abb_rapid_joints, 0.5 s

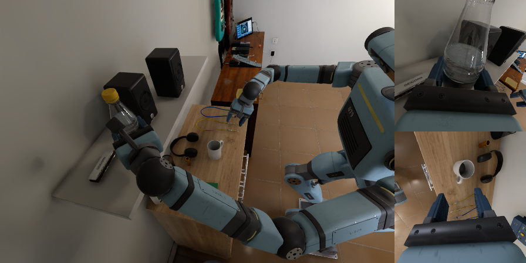R joints 79 19 -69 100 -117 92 159, 614 -6 286, 38 19 -91, 92 5 40, 56. L joints 79 30 -16 59 -94 60 -35, 839 401 607, 75 -66 0, -66 -75 0, 57. Torso joints 291. Camera 539 670 931, 27 -64 -72, -96 -26 -12
T_ROB_R: MoveAbsJ [79.1,19.2,-69.0,99.9,-117.0,92.1,158.9], vmax, fine, tool0;
T_ROB_R: g_MoveTo 55.6;
T_ROB_L: MoveAbsJ [79.3,29.6,-16.3,59.4,-94.3,59.9,-35.3], vmax, fine, tool0;
T_ROB_L: g_MoveTo 57.3;
Set_torso [290.6];

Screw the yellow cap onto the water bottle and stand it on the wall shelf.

T_ROB_L: MoveAbsJ [79.2,29.7,-16.3,59.5,-94.3,59.9,-35.2], vmax, fine, tool0;
T_ROB_L: g_MoveTo 84.3;
